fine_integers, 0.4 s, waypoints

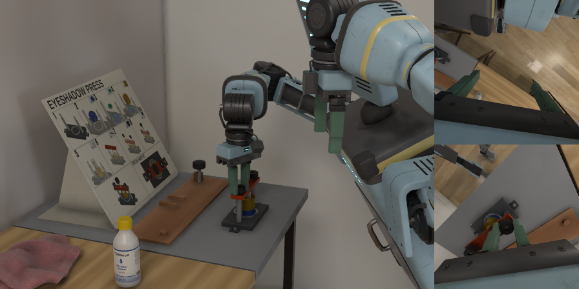R 406 -178 106, 0 0 -100, 77 64 0, 28. L 284 231 370, 0 0 -100, 0 100 0, 110. Base. Camera 518 1249 693, -4 -95 -31, -100 4 -1
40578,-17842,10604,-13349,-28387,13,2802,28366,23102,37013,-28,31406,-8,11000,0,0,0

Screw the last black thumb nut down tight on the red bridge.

40577,-17838,10604,-13593,-28281,6,3888,28369,23125,36999,-28,31406,-9,11000,-20,-4,0
